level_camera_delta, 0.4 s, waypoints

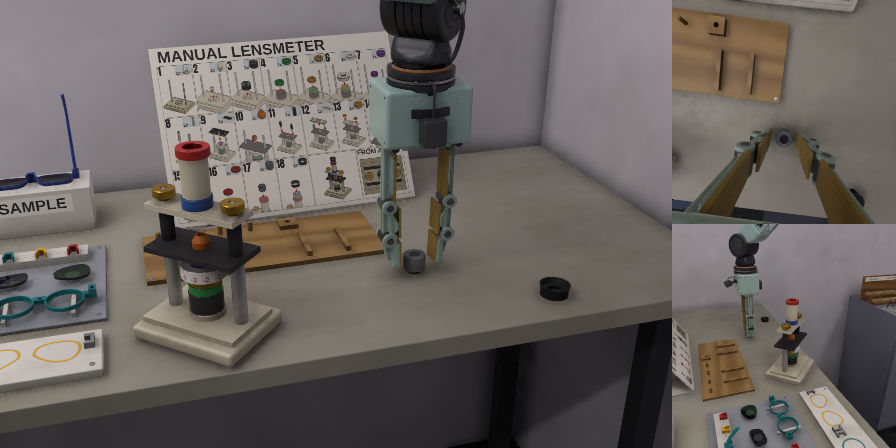R 107 506 1009, 0 100 0, 97 0 26, 49. Base. Camera 547, 0 42 91, 100 1 0

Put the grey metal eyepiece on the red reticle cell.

R500504500500500500500 B500500500
